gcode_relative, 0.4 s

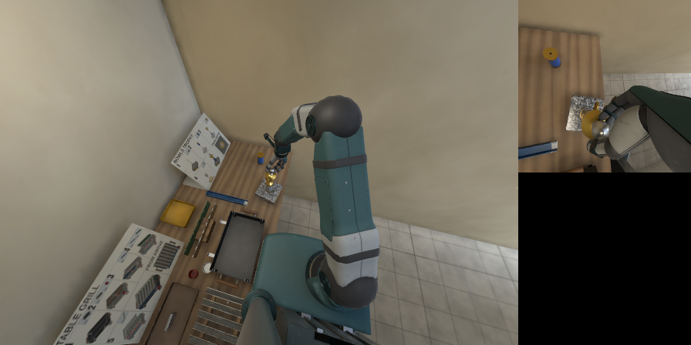R 484 252 278, -42 44 -80, 55 -58 -60, 37, tips 16 20 125, 21 73 125, 4 73 125. Camera 6 191 1026, 51 13 -85, 26 -97 0

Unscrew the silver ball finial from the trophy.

G91 G1 X-2.6 Y-2.1 Z-0.3 A0.0 B-0.1 C-43.1 S37.4
